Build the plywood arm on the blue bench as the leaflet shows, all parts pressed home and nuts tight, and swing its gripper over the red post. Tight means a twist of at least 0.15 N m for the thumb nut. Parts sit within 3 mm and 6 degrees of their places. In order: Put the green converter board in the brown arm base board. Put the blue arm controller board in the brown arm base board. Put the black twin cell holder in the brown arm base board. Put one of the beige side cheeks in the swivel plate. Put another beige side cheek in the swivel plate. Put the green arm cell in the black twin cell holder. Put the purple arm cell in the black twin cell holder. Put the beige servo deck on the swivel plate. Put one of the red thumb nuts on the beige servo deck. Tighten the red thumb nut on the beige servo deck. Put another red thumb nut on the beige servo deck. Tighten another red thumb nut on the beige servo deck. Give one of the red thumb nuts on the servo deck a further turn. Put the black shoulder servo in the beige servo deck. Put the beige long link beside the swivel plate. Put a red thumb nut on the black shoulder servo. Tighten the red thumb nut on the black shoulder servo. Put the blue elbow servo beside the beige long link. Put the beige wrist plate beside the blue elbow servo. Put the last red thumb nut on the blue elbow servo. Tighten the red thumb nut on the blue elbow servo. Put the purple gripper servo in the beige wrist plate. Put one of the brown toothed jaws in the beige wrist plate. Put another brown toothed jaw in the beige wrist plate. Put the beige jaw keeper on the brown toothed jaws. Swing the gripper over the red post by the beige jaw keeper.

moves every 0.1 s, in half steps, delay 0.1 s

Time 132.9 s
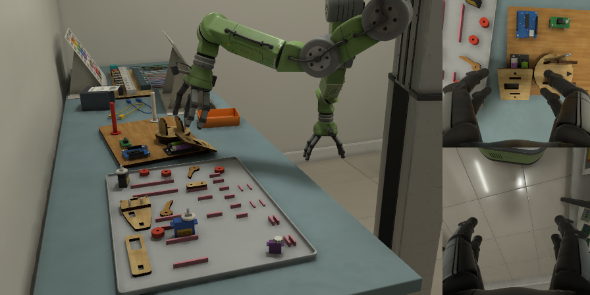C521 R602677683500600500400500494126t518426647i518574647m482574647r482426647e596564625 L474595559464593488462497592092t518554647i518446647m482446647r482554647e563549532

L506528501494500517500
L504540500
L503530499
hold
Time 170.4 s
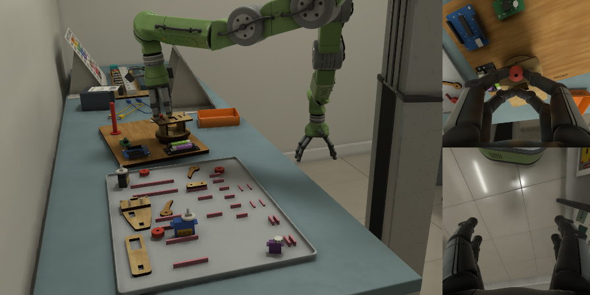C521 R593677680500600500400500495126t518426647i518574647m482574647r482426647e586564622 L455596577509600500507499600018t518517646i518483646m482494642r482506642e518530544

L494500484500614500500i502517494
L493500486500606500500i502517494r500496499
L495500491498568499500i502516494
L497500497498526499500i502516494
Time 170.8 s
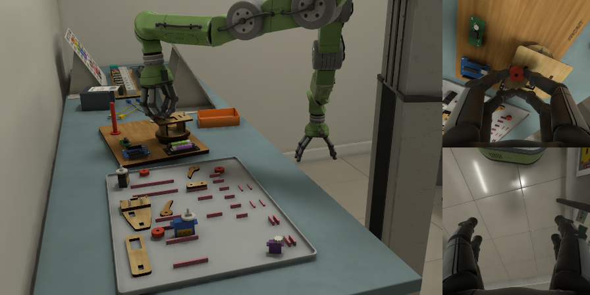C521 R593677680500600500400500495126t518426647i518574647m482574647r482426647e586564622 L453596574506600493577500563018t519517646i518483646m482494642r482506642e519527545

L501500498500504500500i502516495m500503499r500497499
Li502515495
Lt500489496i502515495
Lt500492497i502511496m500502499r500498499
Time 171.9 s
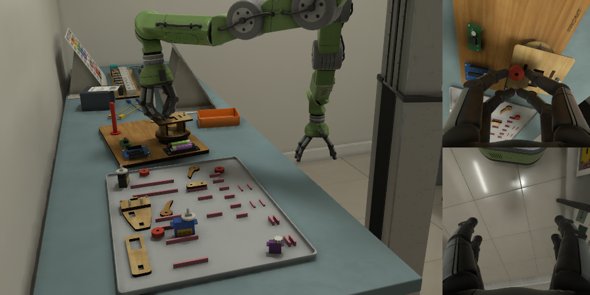C521 R593677680500600500400500495126t518426647i518574647m482574647r482426647e586565622 L453596574507599492577500563024t519520647i518480647m482490643r482509643e519527545

L509494509500396500500t500504500m500488503r500513503
L508498512500386500500m500491503r500510503
L505500513500384500500m500494502
L502498514500384500500
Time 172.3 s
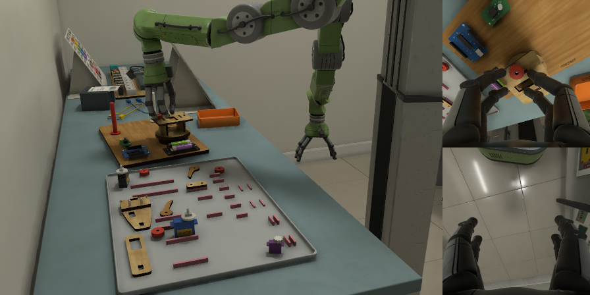C521 R593677680500600500400500495126t518426647i518574647m482574647r482426647e586564622 L455595577510600499513500599034t519525647i518475647m482478646r482523646e519529544

L499498513500384500500
L495500511499384502500r500501500
L493500510499384502500
L490498509502384501500
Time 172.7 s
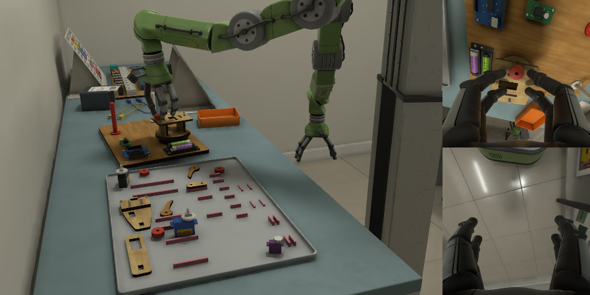C521 R593677680500600500400500495126t518426647i518574647m482574647r482426647e586564622 L454595580507600506434500575034t519525647i518475647m482476647r482524647e519533544

L489498506502384501500
L486498502500384500500
L487500499500384500500
L485498495499384502500
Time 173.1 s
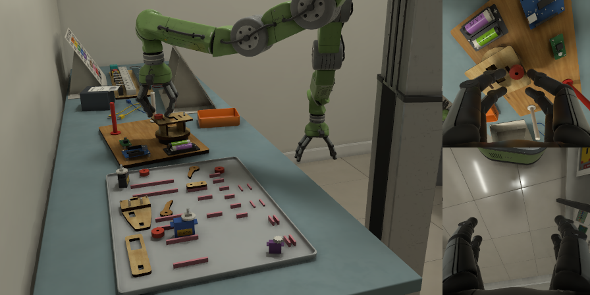C521 R593677680500600500400500495126t518426647i518574647m482574647r482426647e586564622 L451595582500600510400500500034t519525647i518475647m482476647r482525647e521537543

L488500492500384500500
L489498491502384501500
L490498487502384501500
L494498484499384502500
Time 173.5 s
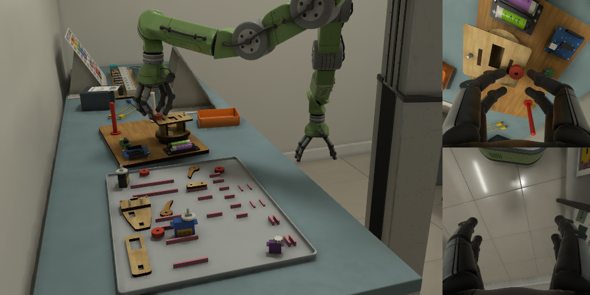C521 R593677680500600500400500495126t518426647i518574647m482574647r482426647e586564622 L447595580492599506434500425034t519525647i518475647m482476647r482525647e522539543

L497498483500384500500
L499498482500384500500
L502498481500384500500
L507500484500384500500
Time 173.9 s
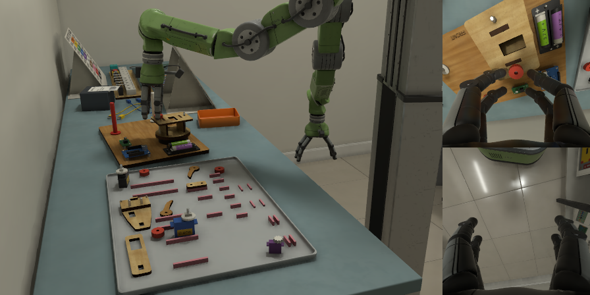C521 R593677680500600500400500495126t518426647i518574647m482574647r482426647e586564622 L446595577490599498513499401034t519525647i518475647m482476647r482525647e522539544

L509498484499384502500
L511498485499384502500
L514502489500384500500
L517504490500384500500
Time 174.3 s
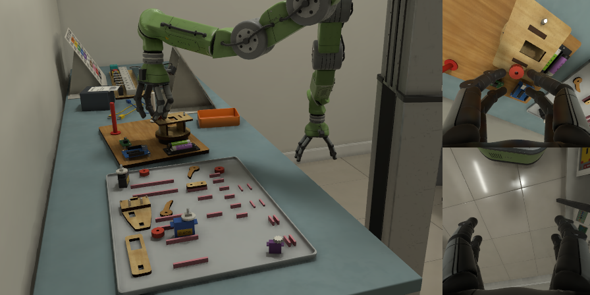C521 R593677680500600500400500495126t518426647i518574647m482574647r482426647e586564622 L448595573494599491583500445034t519525647i518475647m482476647r482525647e521539545

L516502494502392501500
L511502496500432500500
L505498498500474500500
hold
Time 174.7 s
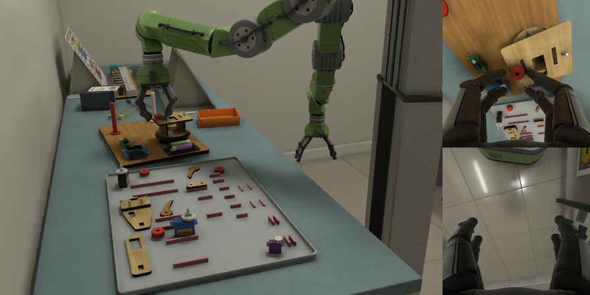C521 R593677680500600500400500495126t518426647i518574647m482574647r482426647e586564622 L451596573501599490600500504034t519525647i518475647m482476647r482525647e520538545

hold
hold
Lt500495500i500506500m500505500r500494500
hold
Lt500495500i500506500m500505500
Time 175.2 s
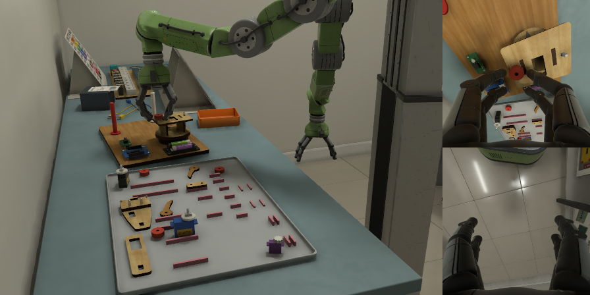C521 R593677680500600500400500495126t518426647i518574647m482574647r482426647e586564622 L451596573501599490600500504030t519523647i518477647m482477647r482523647e520538545

Lt500495500i500506500m500505500r500494500
Lt500497500i500502500m500503500r500498500
Lt500495498i500509497m500508497r500492497
Lt500490495i500516493m500514494r500486494
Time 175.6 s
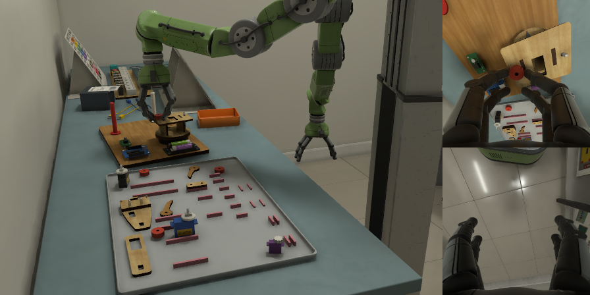C521 R593677680500600500400500495126t518426647i518574647m482574647r482426647e586564622 L451596573501599490600500504022t519519647i518481647m482483647r482517647e520538545

Lt500486494i500521491m500518492r500482492
Lm500513494
Lt500486495i500521492m500508497
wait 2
L501498498500512500500
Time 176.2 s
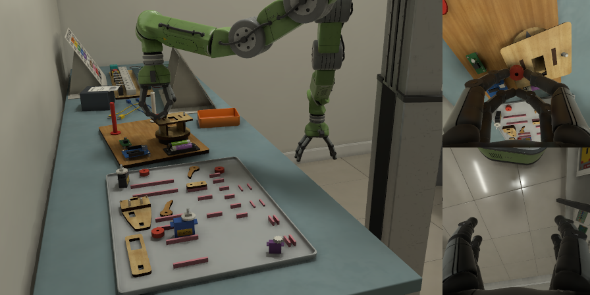C521 R593677680500600500400500495126t518426647i518574647m482574647r482426647e586564622 L451596573501599490600500504019t519518646i518482646m482494642r482506642e520538545

L496498498500534500500
L494498499500564500500
L490498502502592501500
L489498506502610501500
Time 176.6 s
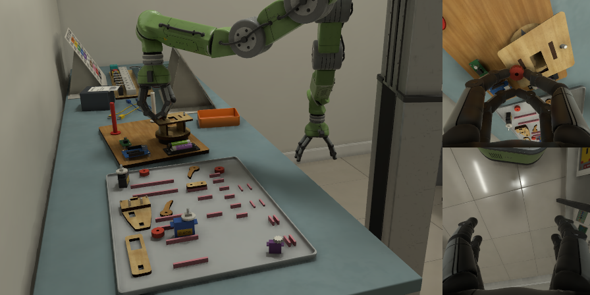C521 R593677680500600500400500495126t518426647i518574647m482574647r482426647e586564622 L450596573498599490598500479019t519518646i518483647m482494642r482506642e520538545

L490498509500616500500
L492498512500616500500
L496498514500616500500
L498498514500616500500
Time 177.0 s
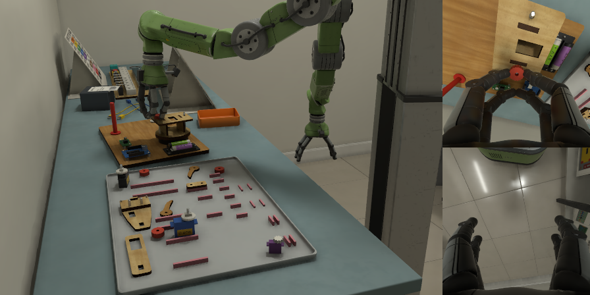C521 R593677680500600500400500495126t518426647i518574647m482574647r482426647e586564622 L447596575491599494551500414019t519518646i518483647m482494642r482506642e521539544

L502498514500616500500
L507498514500616500500
L510500513500616500500
L512498512500616500500
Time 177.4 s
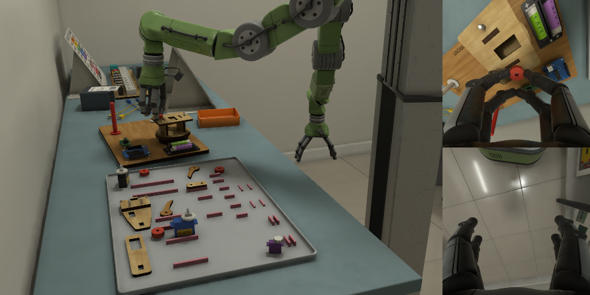C521 R593677680500600500400500495126t518426647i518574647m482574647r482426647e586564622 L447596579490599502469499405018t519518646i518483647m482494642r482506642e522540543

L516498509500616500500
L517500506500616500500
L519498502501616498500
L520498500501616498500
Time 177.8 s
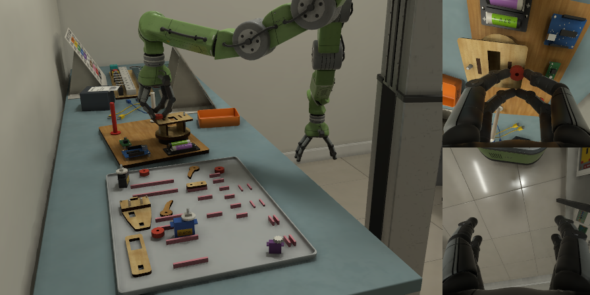C521 R593677680500600500400500495126t518426647i518574647m482574647r482426647e586564622 L449596581495600509408499460018t519518646i518484646m482494642r482506642e522539543

L520500496500616500500
L518498493500614500500
L517498490500614500500
L515500487500616500500
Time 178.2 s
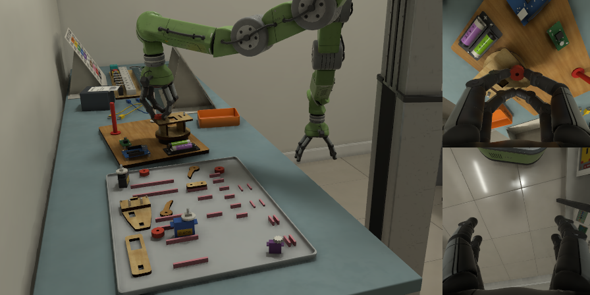C521 R593677680500600500400500495126t518426647i518574647m482574647r482426647e586564622 L453596581503600509409499542018t519518646i518484646m482494642r482506642e521536543

L512498483500616500500
L510498483500616500500
L506500481500616500500
L502498481498616499500i501518492r500493497
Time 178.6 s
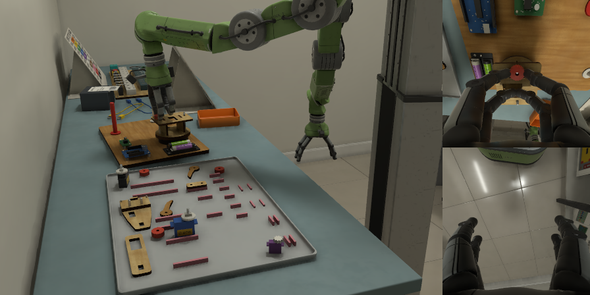C521 R593677680500600500400500495126t518426647i518574647m482574647r482426647e586564622 L455596578509600503472499596018t519518646i518484646m482494642r482506642e520533543

L499498482498616499500
L495498482500616500500
L491498485500616500500
L494498489500590500500
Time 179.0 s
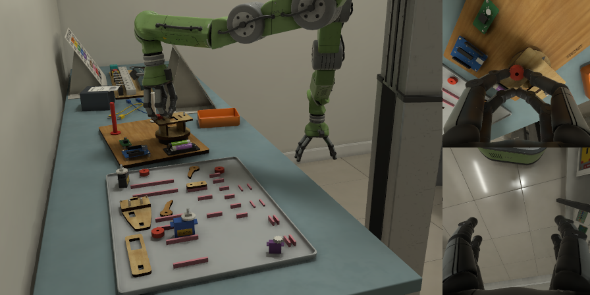C521 R593677680500600500400500495126t518426647i518574647m482574647r482426647e586564622 L454596575508600495554500584018t519518646i518483646m482494642r482506642e519529544

L498498495500546500500
hold
hold
Lt499490496i501515494m500505498r500494498
